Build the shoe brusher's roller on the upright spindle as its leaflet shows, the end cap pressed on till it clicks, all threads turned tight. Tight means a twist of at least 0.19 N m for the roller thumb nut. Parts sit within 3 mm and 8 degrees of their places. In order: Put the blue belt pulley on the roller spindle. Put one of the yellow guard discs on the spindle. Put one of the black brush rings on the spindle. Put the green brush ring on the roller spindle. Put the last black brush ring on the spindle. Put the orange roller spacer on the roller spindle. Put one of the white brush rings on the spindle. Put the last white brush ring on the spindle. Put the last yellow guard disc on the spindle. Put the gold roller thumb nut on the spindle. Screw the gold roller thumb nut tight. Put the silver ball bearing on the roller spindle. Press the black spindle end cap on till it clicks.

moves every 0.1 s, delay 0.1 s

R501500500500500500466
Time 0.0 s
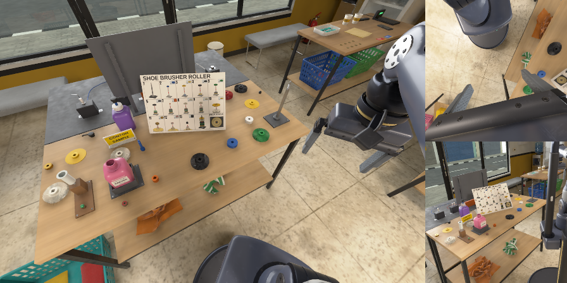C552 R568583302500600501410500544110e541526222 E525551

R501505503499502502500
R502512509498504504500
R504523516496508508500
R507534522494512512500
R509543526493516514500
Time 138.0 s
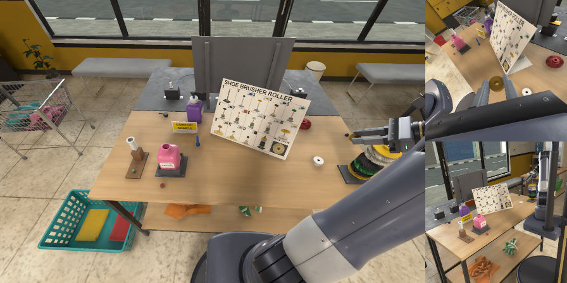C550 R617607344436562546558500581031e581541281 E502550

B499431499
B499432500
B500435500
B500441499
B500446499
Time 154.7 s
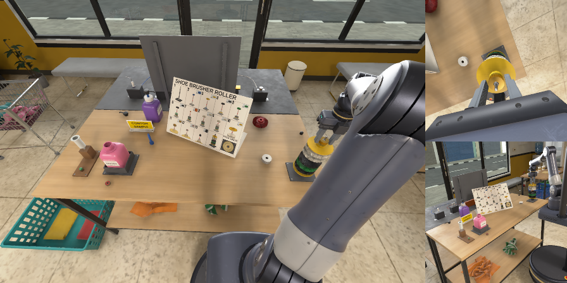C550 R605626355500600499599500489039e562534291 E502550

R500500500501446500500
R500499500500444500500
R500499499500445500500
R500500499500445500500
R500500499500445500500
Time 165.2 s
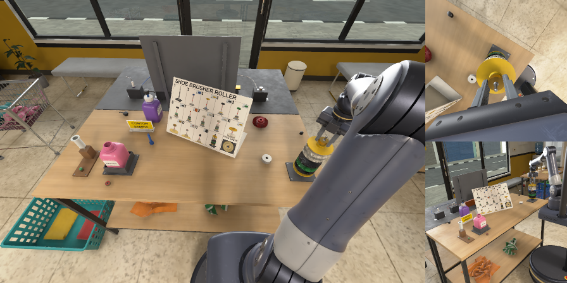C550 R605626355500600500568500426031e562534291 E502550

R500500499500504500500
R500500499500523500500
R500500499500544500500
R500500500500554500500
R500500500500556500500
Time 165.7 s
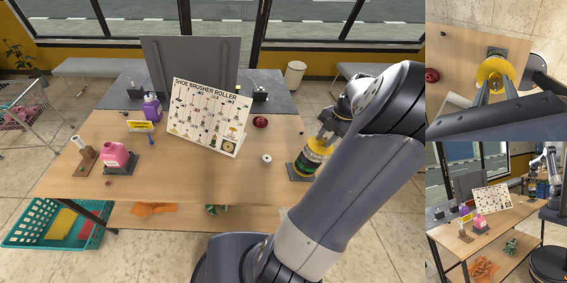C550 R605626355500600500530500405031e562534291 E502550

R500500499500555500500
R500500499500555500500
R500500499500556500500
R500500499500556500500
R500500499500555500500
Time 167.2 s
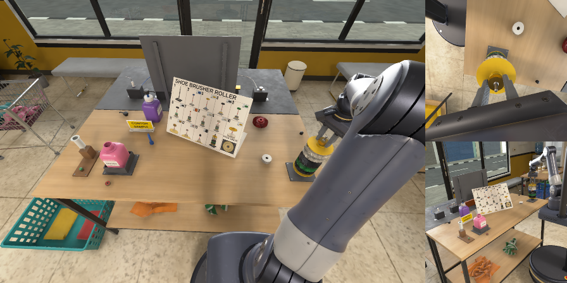C550 R605627355501600501466500594031e561534291 E502550

R499500499500556500500
R499500499500555500500
R499500499500555500500
R499500499500556500500
R499500499500556500500
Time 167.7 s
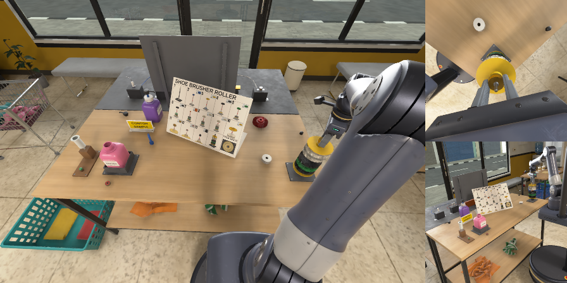C550 R605627355501600500564500577031e561534291 E502550

R499500499500555500500
R499500499500555501500
R499500499500555501500
R499500499500552500500
R499500499500532500500
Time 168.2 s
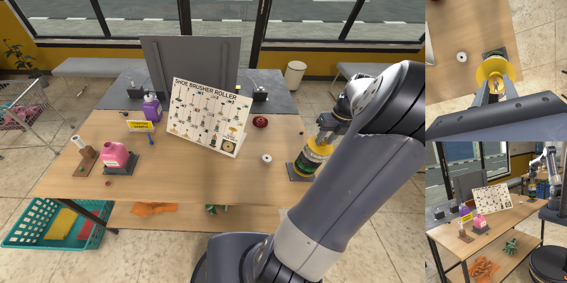C550 R605627355500600500599500485031e562534291 E502550

R499500499500512500500
hold
hold
R500500499500499500510
R500500499500499501508
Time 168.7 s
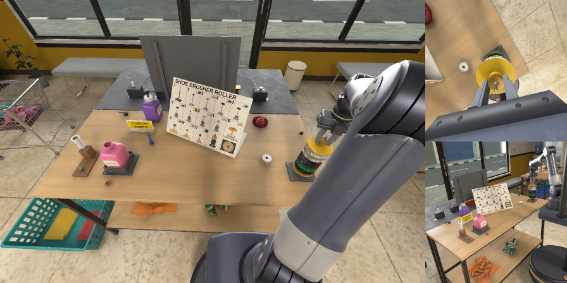C550 R605627355500600500594500466032e562534291 E502550

R500499500500500500500
R500499500
R500499500500496500500
R500499499500477500500
R500500499500456500500
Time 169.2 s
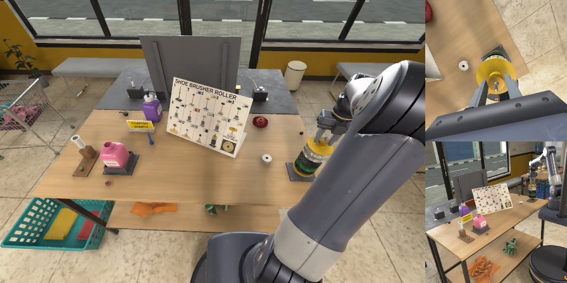C550 R605627355500600500596500472039e562535291 E502550

R499500499500447500500
R500500500500446500500
R500499500500444500500
R500499499500444500500
R500499499500445500500
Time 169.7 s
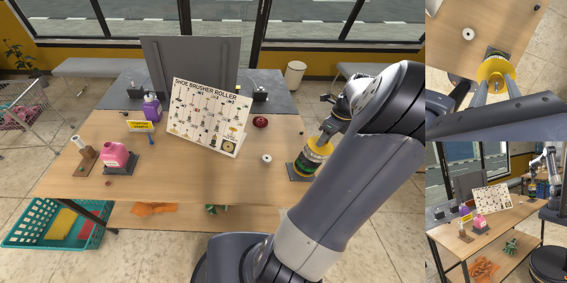C550 R605627355501600499575500566039e562535291 E502550

R500500499500445501500
R500500500500444501500
R500500500500446500500
R500499499500445500500
R500499499500445500500
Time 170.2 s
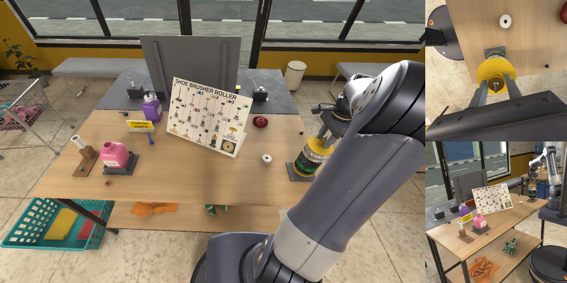C550 R605627355501600500482500598039e562534291 E502550

R500500499500445500500
R500500500500444500500
R500499500500445500500
R500499500500444500500
R500500499500446500500
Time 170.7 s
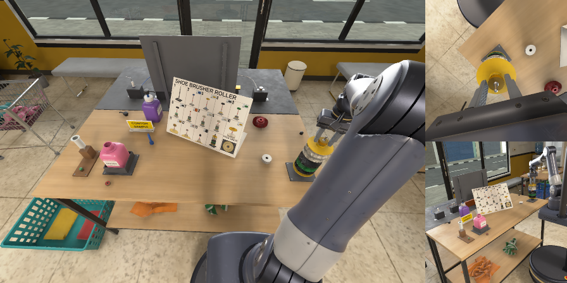C550 R605627355501600501406501534039e561534291 E502550

R500500499500446500500
R499499499500445500500
R499499500500445500500
R500500500500445500500
R500500499500445500500
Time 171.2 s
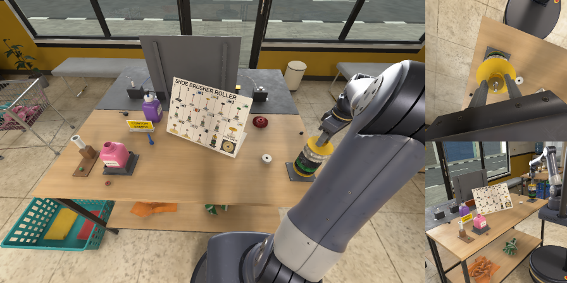C550 R605627355500600501422501437039e562534291 E502550

R500500499500445500500
R500499499500445500500
R500499499500444500500
R500500499500445500500
R500500500500445500500
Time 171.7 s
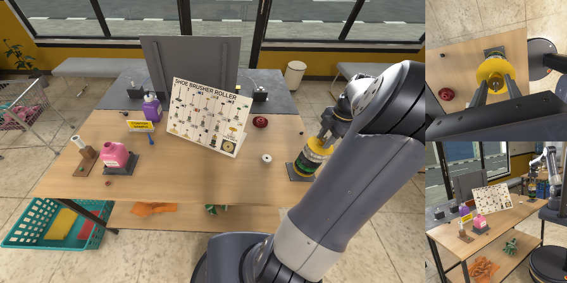C550 R605627355500600501515501401039e562534291 E502550

R500500500500450500500
R500499499500468500500
R500499499500488500500
hold
R499500499500500500482
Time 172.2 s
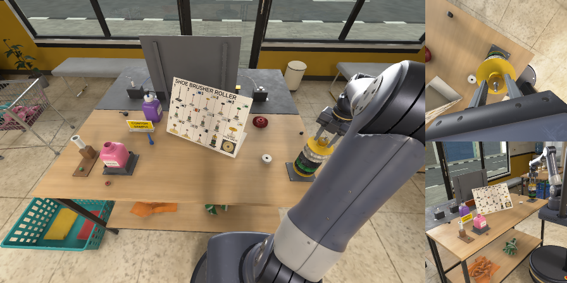C550 R605627355500600500567500426039e562535291 E502550

hold
hold
R500499500
R500499500500504500500
R500499500501522500500
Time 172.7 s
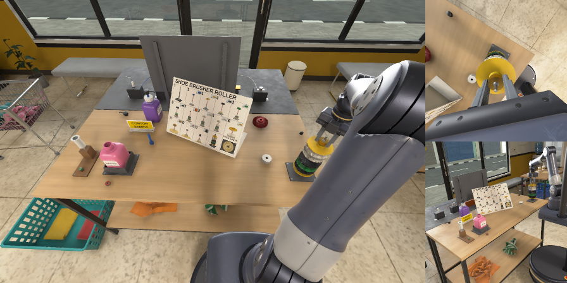C550 R605627355500600500567500426031e562535291 E502550

R500499500501542500500
R500499500500552500500
R500499500500554500500
R500499500500554500500
R500499499500555500500
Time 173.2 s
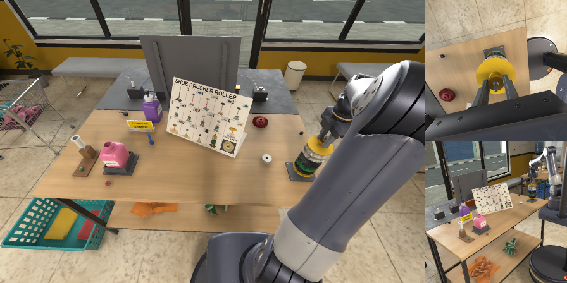C550 R605627355500600501491500400031e562534291 E502550

R500499499500553500500
R500499499500553500500
R500499499500554500500
R500499499500554500500
R500499499500554500500
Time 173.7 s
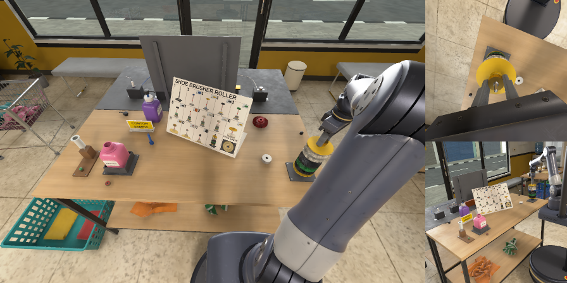C550 R605627355500600501411501454031e562534291 E502550

R500499499500554500500
R500499498500553500500
R500499498500554500500
R500499498500554500500
R499499498500554500500
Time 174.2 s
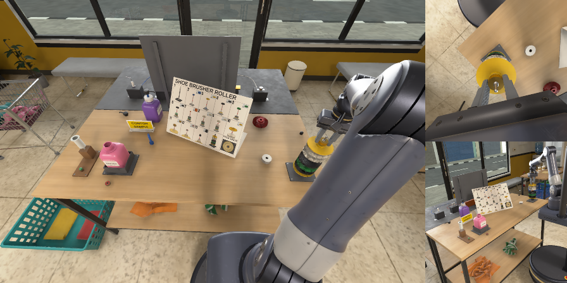C550 R605627355501600501414500551031e562534290 E502550

R499499498500554500500
R499499499500554500500
R499499499500554500500
R499499499500553500500
R499499499500554500500
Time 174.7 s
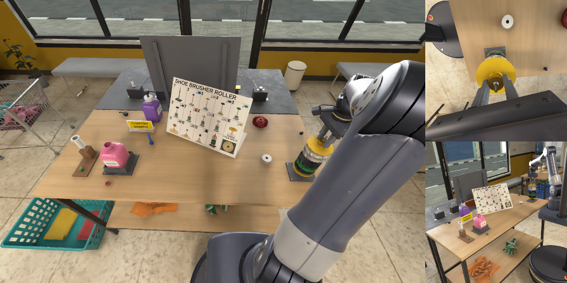C550 R605627355501600500497500600031e561534291 E502550

R499499499500553500500
R499499499500555500500
R499499499500554500500
R499499500500554501500
R499499500500551501500
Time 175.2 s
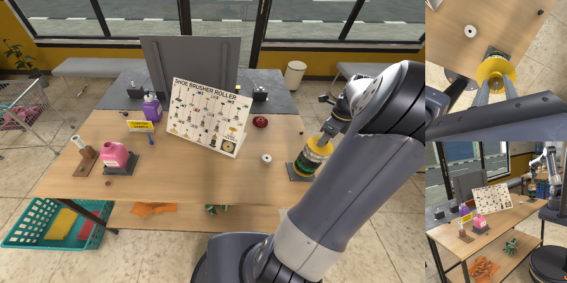C550 R605627355501600500583500556031e562534291 E502550

R500499499500532500500
R500499499500512500500
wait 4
R500499498
hold
hold
R500499498499510500500
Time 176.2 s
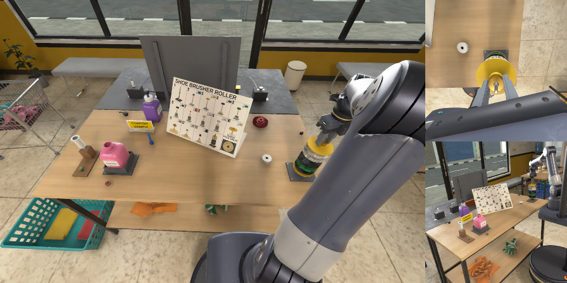C550 R605627355500600500598500522030e562535291 E502550

R500499498499518500500
R500499498500514500500
hold
R500499499500503500500
hold
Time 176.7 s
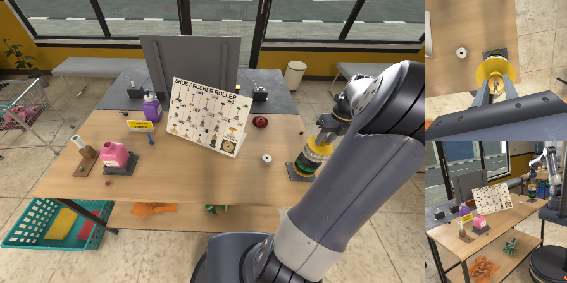C550 R605627355500600500600500506031e562535291 E502550

hold
R500499499500502500515
hold
hold
hold
R499498500
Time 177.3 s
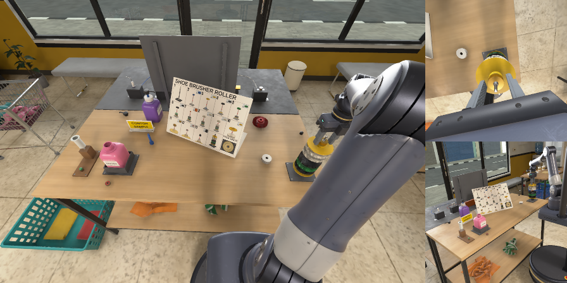C550 R605627355500600500600500504046e562534291 E502550

R496491504501499501500
R491483510502497501500
R478480521505494502500
R464481531507491504496
R452485537508489506500
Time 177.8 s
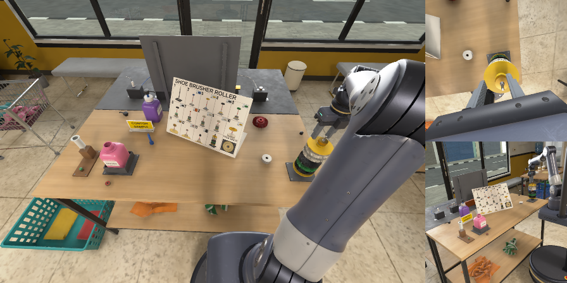C550 R600621360498600504600501508046e560534291 E502550

R446492538509488507500
R442497535509487507500
R438500530509487508500
R438503524508488508500
R437505520508488508500
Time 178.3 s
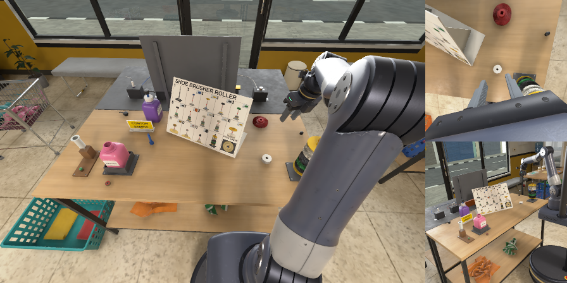C550 R571617379484597517594510532042e553534294 E502550

R435507517507489509500
R435509512506490509500
R434511507506490508500
R433512503506490508500
R435513498505491508500
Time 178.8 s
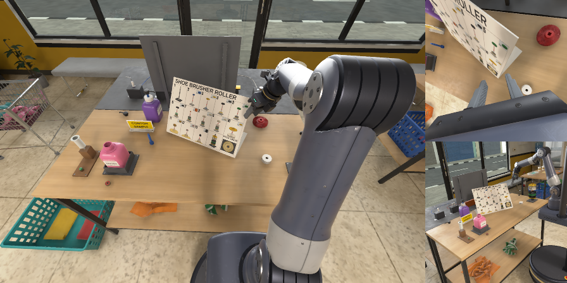C550 R536622388466591523584518552042e545535297 E502550

R436514494504492508500
R437515490504493508500
R437516486504493508500
R439517482503494507500
R441519479503495506500
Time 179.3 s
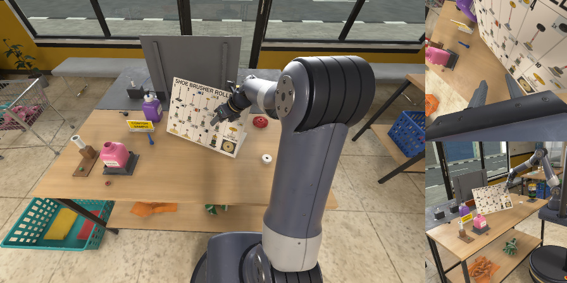C550 R501629385451584524572524565042e536536300 E502550

R443521475503495505500
R446522472502496504500
R448523469502496503500
R450524466502497502500
R454526463502498500500
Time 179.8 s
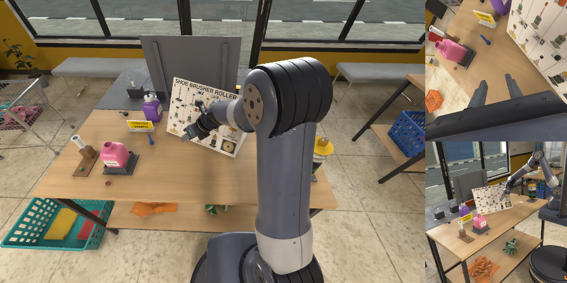C550 R470641372442578523564526572042e524537300 E502550

R458528461502498498500
R459530459503498497500
R461530460504498496500
R459530462505498495500
R458526468507499494500
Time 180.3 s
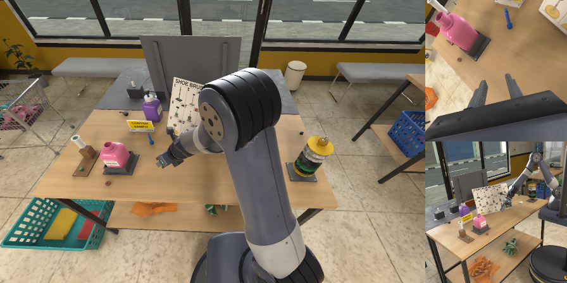C550 R445657352444579525562520576042e507541298 E502550

R457520478507499496500
R459512487507499498500
R462509492506499499500
R471505495504499500500
R482500498502500501500
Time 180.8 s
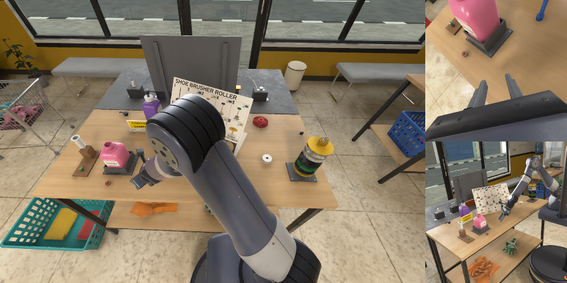C550 R423667341449579533561506579042e489550294 E502550

R492497500501500501500
R497498500
hold
hold
hold
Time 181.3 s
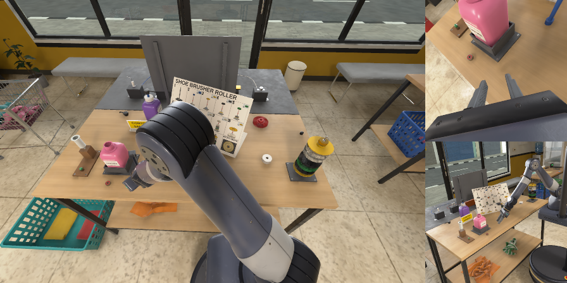C550 R417667341448578535561505579042e486551293 E502550

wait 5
R502500500
hold
R502500500
hold
hold
R488499501502501501500
R473499503504502503500
R461501504506503504500
